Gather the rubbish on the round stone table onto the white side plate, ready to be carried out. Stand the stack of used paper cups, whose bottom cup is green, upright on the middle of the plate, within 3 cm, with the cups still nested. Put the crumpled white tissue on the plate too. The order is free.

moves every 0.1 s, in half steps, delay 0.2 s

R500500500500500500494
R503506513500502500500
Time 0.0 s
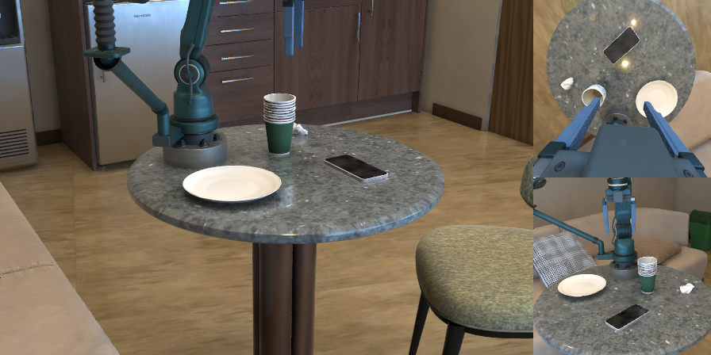C520 R518571629500600500475500403080

R508518537500508500496
R515534566500514500500
R520550595500520500500
R523562616500524500500
R522570627500526500500
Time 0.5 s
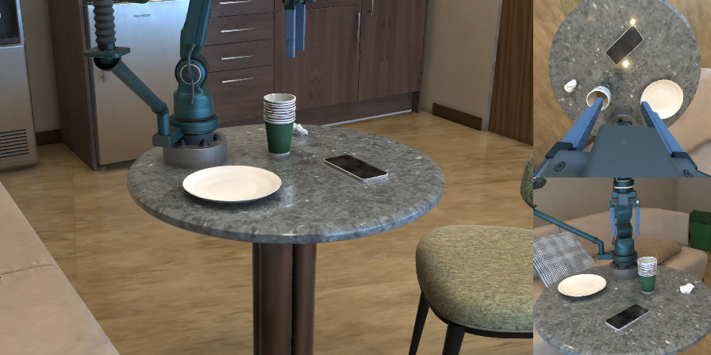C520 R520574635500600500471500404070

R520576631502528499500
R517580631502528499500
R513586631503528500500
R508588630503528500500
R503592626503528500500
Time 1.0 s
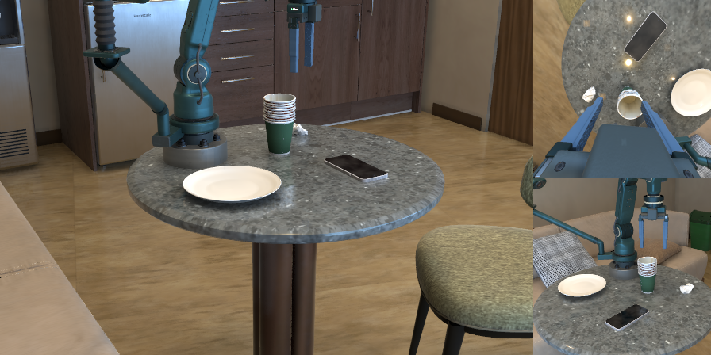C520 R524588660500600499454499411070

R499596624502528499500
R496602614502528499500
R495608605502528499500
R495602579503526500500
R497588552503520500500
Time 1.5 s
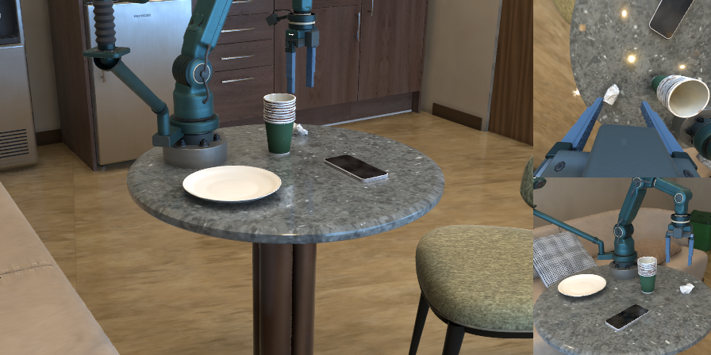C520 R524607684500600499439499421070

R498562527503514500500
R500536513502508499500
hold
hold
hold
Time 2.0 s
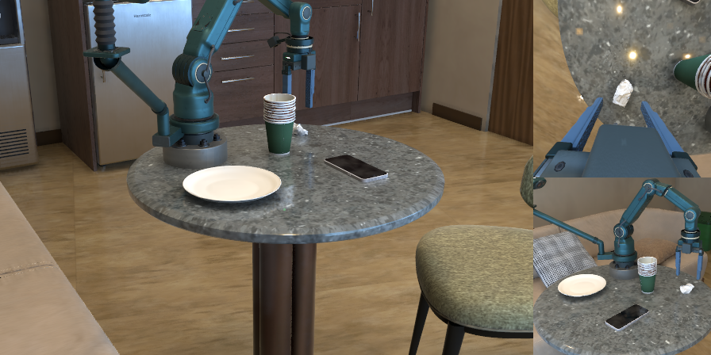C520 R523621692500600500430500429070

hold
R500516497
R504536495
R504556492
R504568489
R504562489
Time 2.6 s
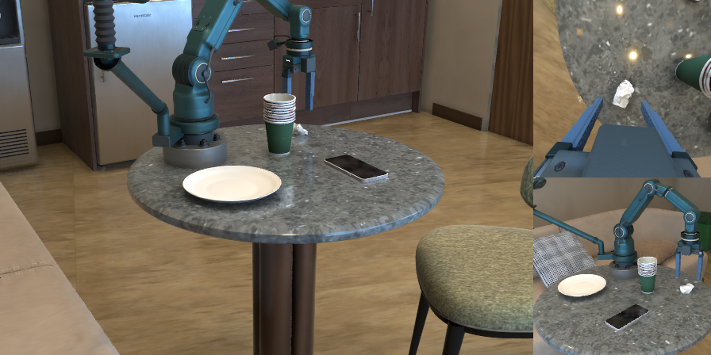C520 R524623692500600500430500429070

R503550490
R501532494
R500516497
hold
R500502500500500500494
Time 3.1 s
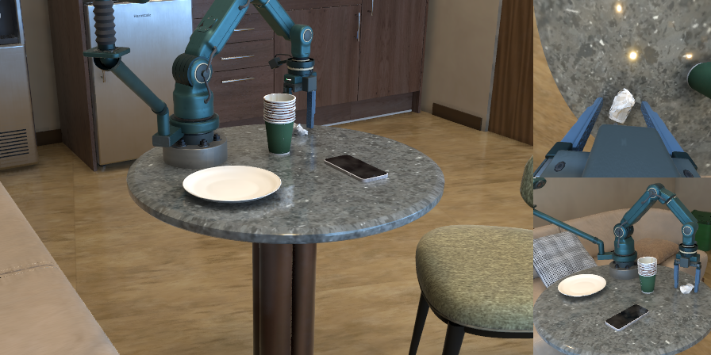C520 R524634690500600500430500429070

R500500500
R500500500500500500494
hold
R500500500500500500494
hold
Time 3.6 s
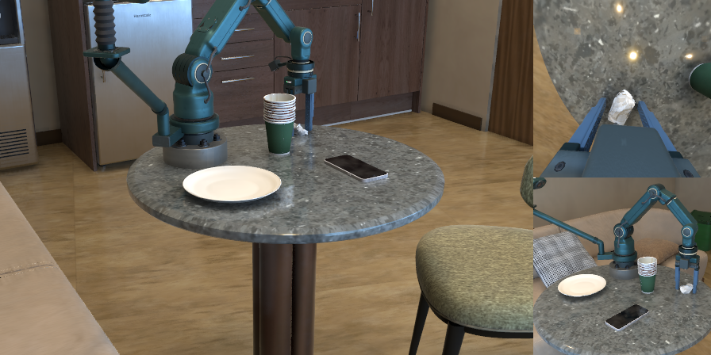C520 R524635690500600500430500429058

R500500500500500500494
hold
R500500500500500500494
hold
R500500500500500500494
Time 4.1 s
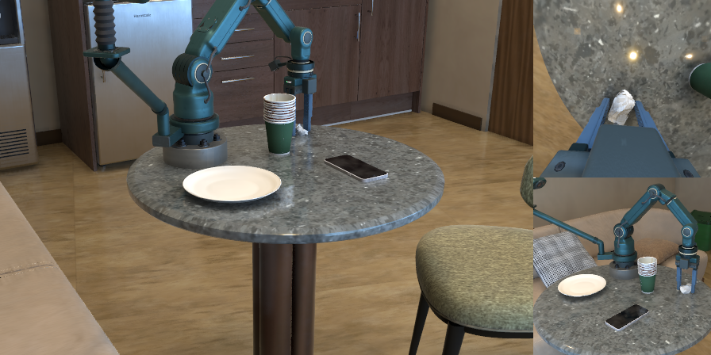C520 R524635690500600500430500429046

hold
R500500500500500500494
hold
R500500500500500500494
hold
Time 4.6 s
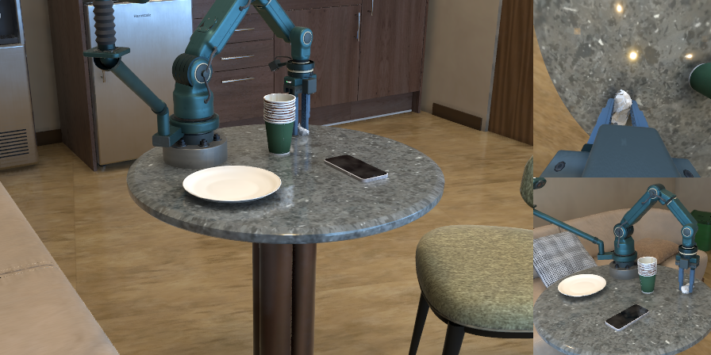C520 R524635690500600500430500429028

R500500500500500500494
hold
R500500500500500500494
hold
R500500500500500500496
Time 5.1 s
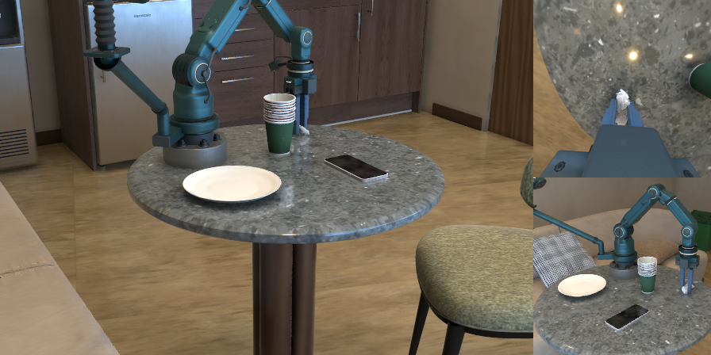C520 R524635690500600500430500429017

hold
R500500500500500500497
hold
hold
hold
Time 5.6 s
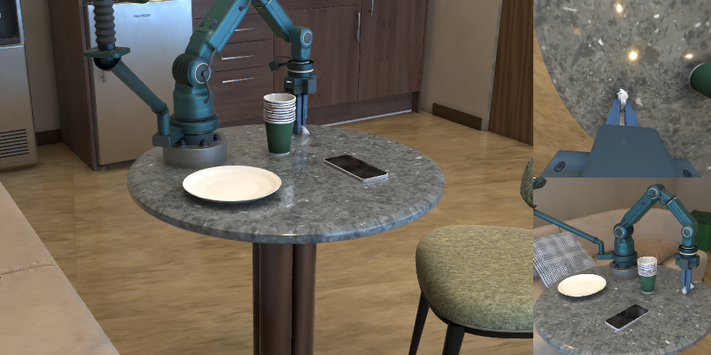C520 R524635690500600500430500429007

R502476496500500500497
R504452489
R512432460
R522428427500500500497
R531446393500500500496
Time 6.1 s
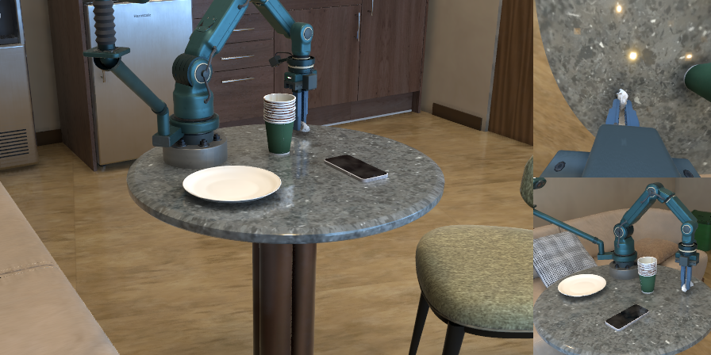C520 R525631689500600500430500429011

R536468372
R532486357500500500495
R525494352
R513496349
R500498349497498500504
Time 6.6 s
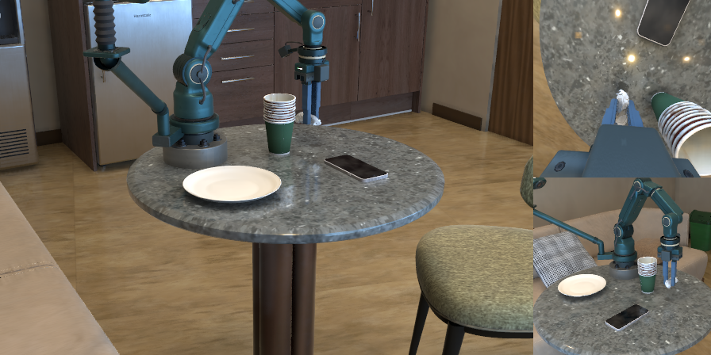C520 R531622668500600501430501429017

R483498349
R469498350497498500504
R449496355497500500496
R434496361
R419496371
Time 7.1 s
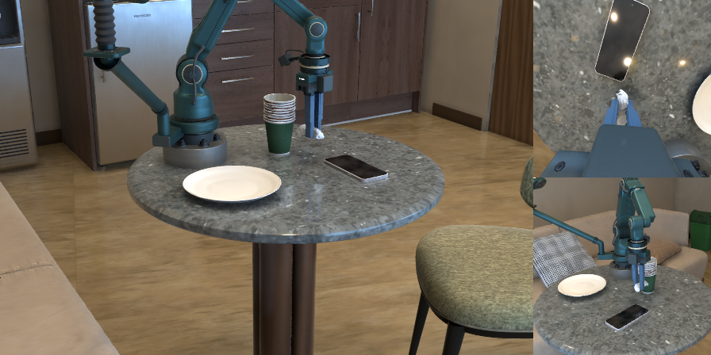C520 R529621638500600501430501429013

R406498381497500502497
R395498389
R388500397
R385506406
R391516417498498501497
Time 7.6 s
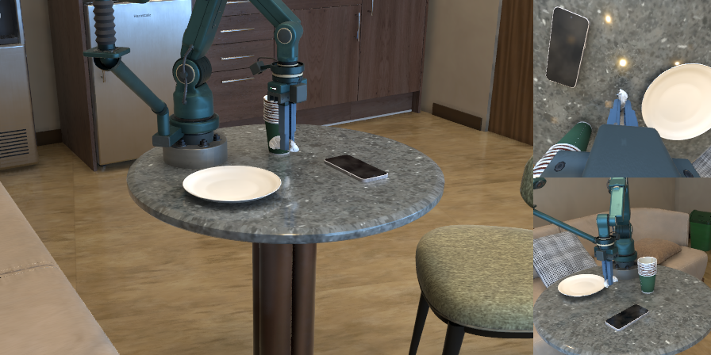C520 R513620614501600501430501429006

R414530437
R441538459
R469534479
hold
R495508496498500501504
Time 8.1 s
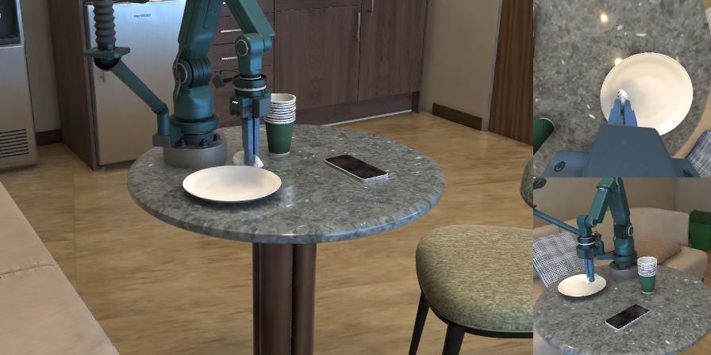C520 R495625601501600501430501428004

hold
hold
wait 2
R501514502
R501528502
R501536502
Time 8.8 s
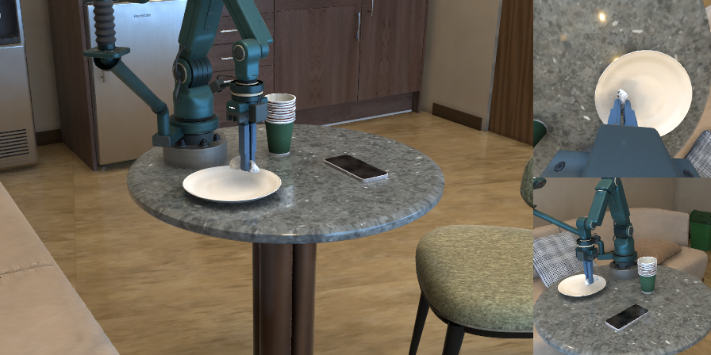C520 R494626600500600500430500428004

R500534500500500500530
R498522501
R498512501
R500504500
hold
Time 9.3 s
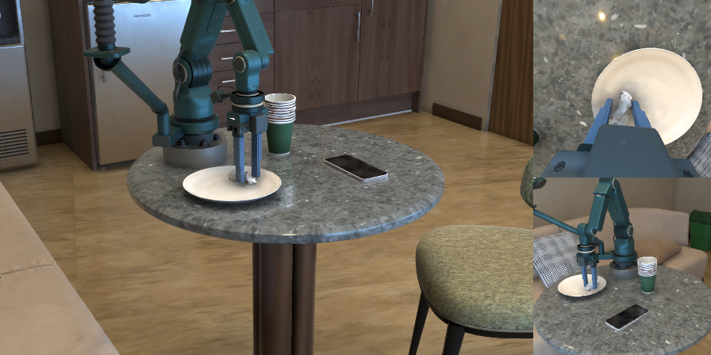C520 R494632600500600500430500428034

hold
hold
R500496500
R500476500
R504454505501500502500
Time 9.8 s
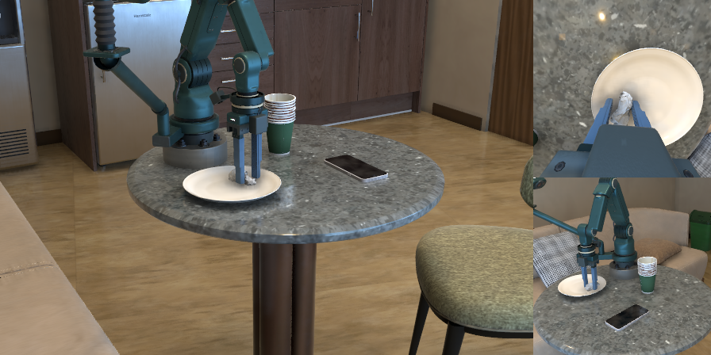C520 R494632600500600500430500428034

R518438527509500508500
R536436553517500519540
R551450580526500528540
R560466595533500533524
R563478603535500536500
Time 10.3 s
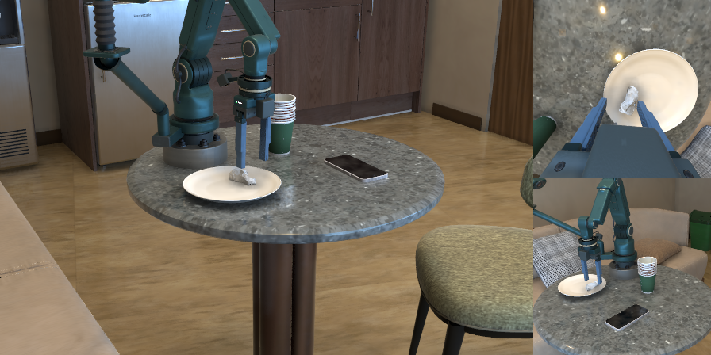C520 R498623605494600505430500428070

R564484607538500536500
R561484609538500536500
R555484611538500536500
R551484612538500536500
R545484612538500536500
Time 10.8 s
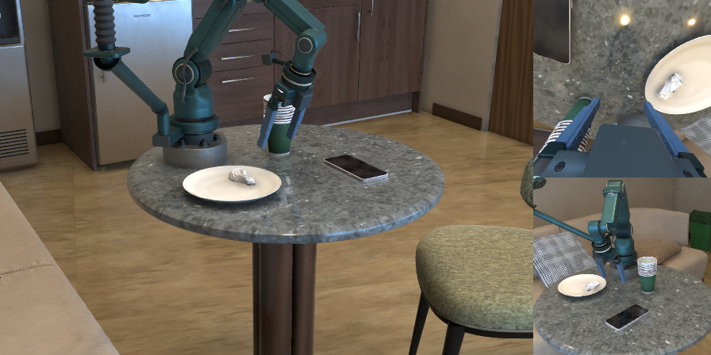C520 R510618625471592528430499428079

R535486602533502533500
R524488585528502527500
R515492562519502518500
R509494541513500510500
hold
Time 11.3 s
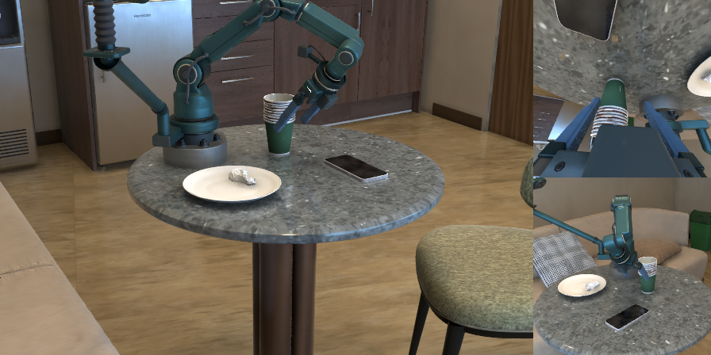C520 R517615644452575546430499428079

R503498510504500502500
hold
hold
hold
R489516511
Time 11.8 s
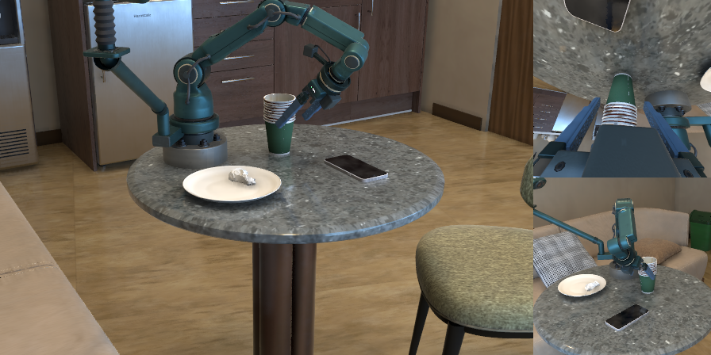C520 R518615648449571549430500428079

R475532524500500500497
R462550536
R458556540
R461554538500500500497
R466546531
R477532523500500500497
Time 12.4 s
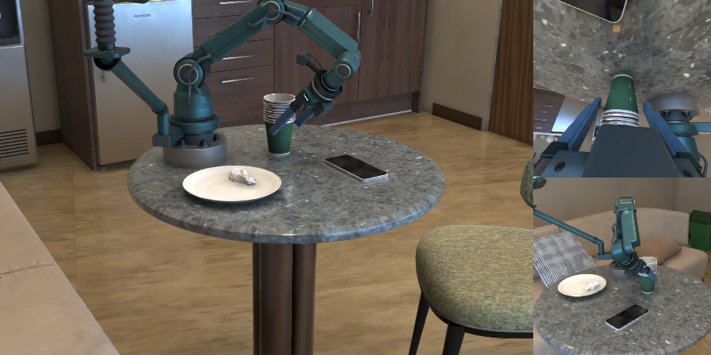C520 R513621653449571549430500428076

hold
hold
R498502501500500500497
R500500500
R500500500500500500497
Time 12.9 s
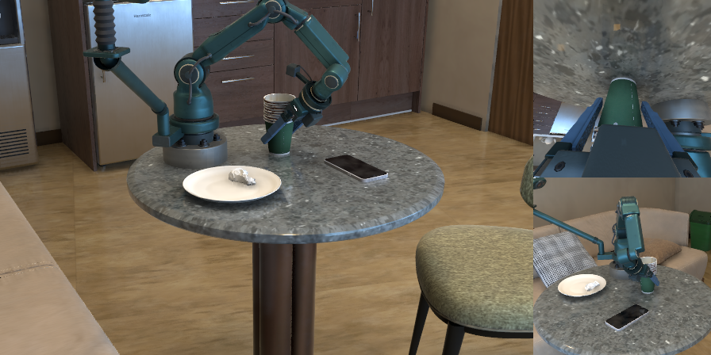C520 R509627657449571549430500428070

hold
R502500499500500500497
hold
R500500500500500500497
hold
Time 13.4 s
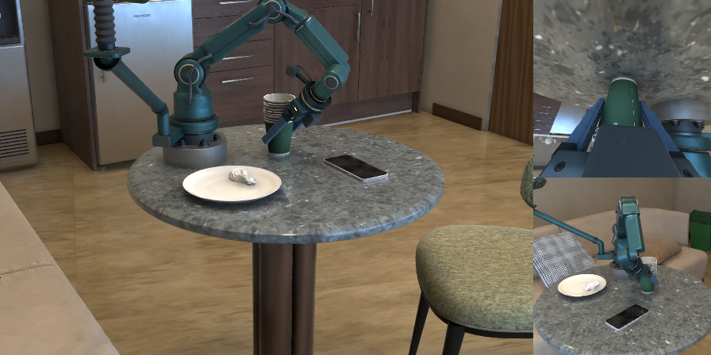C520 R509627657449571549430500428062

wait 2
R499478498500496500500
R496456491500492500500
R486434465500484500500
R474426437500476500500
R461440404500472500500
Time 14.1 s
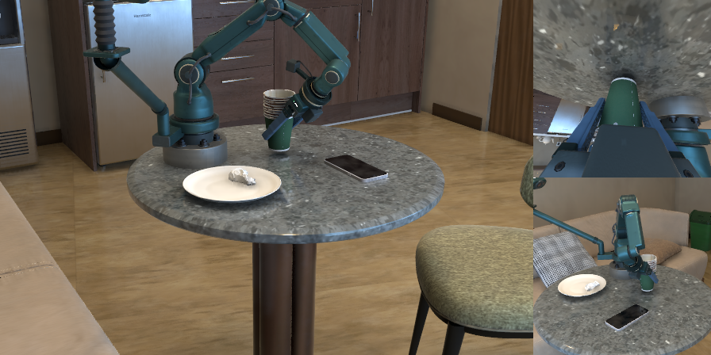C520 R509624656448571548432500427062

R449462378500472500500
R443482363498472501500
R439494355500472503500
R438496353500472503500
R440498352500472500500
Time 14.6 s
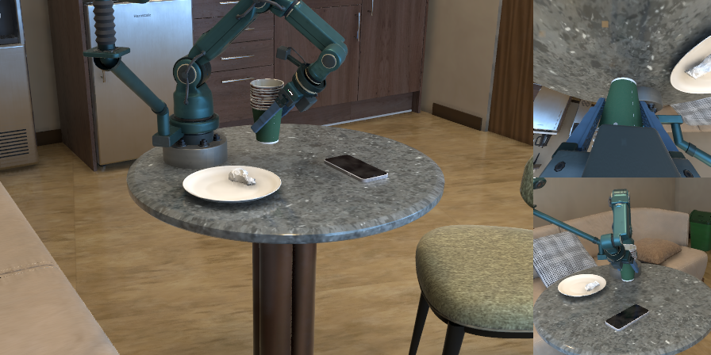C520 R500614636441571538446500416062

R440498352500470500500
R441500354498470501500
R444504361498472501500
R450510375498474501500
R461520404498478501500
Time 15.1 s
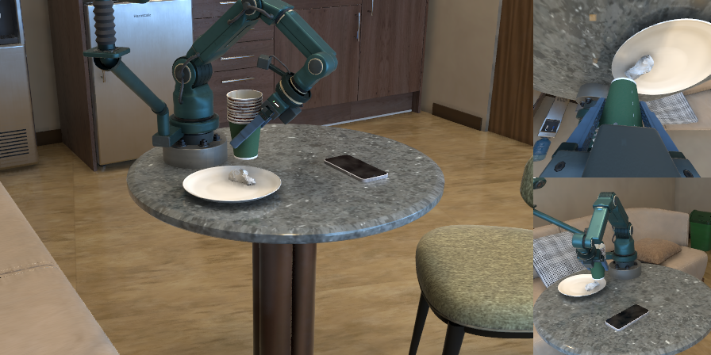C520 R489614607435571527463501407062

R475528434498482501500
R486526463
R494516482500492500500
hold
hold
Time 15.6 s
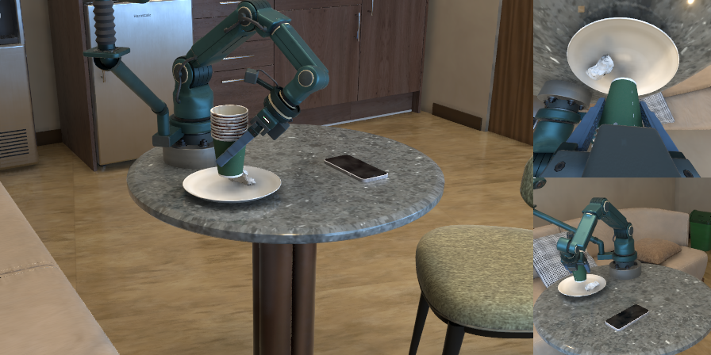C520 R483618592432571519474500403062

hold
R500514500
R500528500
R500536500
R500536500
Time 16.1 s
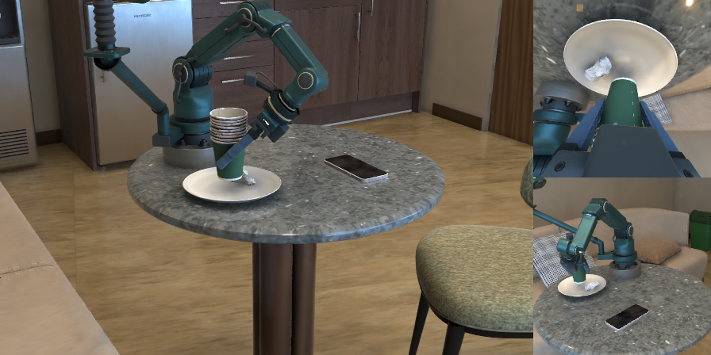C520 R482619591431571518476500403062

R500530500
R500524500
hold
R500508500
hold
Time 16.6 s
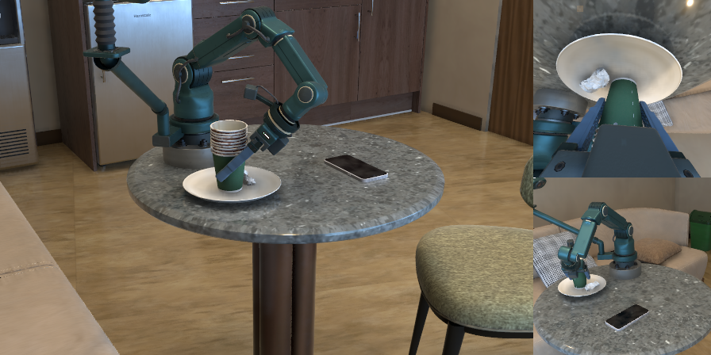C520 R482625591431571518475500403062

hold
R500500500500500500518
hold
hold
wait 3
R503498500
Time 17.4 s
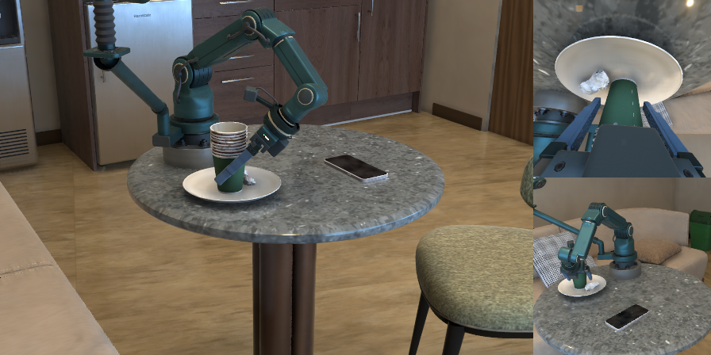C520 R482626591431571518475500403080

R513486497
R531468494499500498500
R553446487498500494500
R572426482496500488500
R584416478495500476500
R587412479493500468500
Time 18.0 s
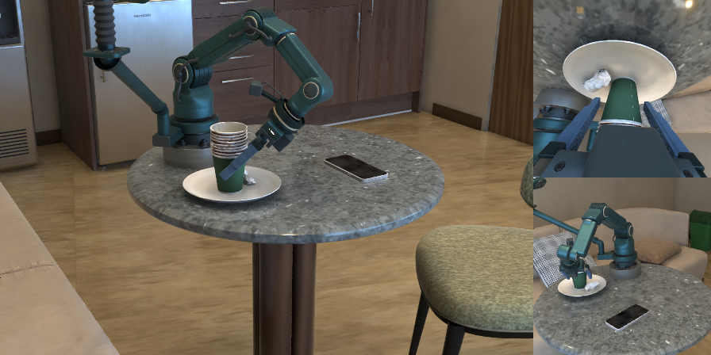C520 R486622590432571517476500403080

R577422482492500466500
R562436485493500470500
R540460490495500481500
hold
hold
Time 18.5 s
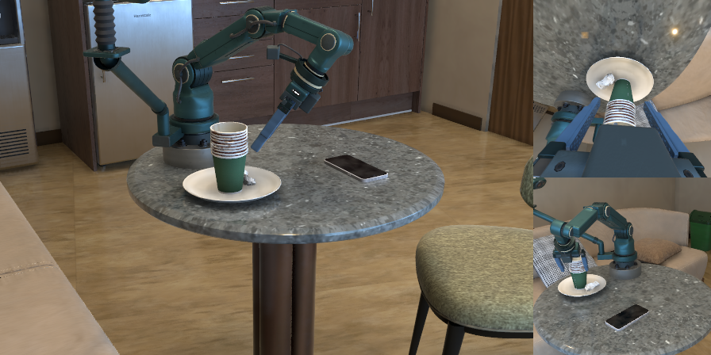C520 R502606586446583513475500403080

R502498499
hold
hold
hold
hold
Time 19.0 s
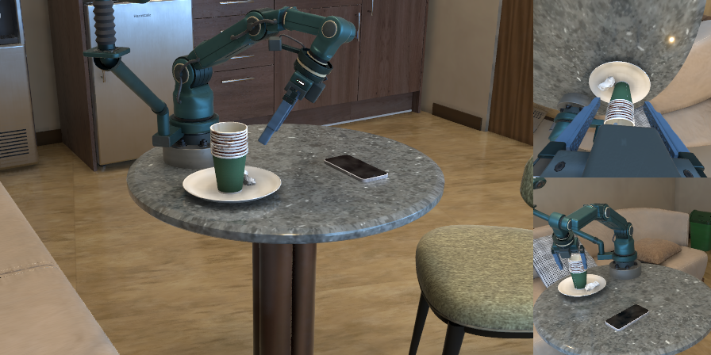C520 R504604586450586513476500403080

hold
hold
hold
hold
hold
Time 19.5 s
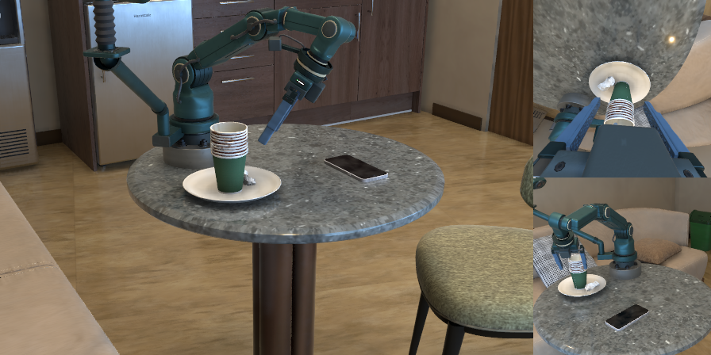C520 R504604586450586513475500403080

done
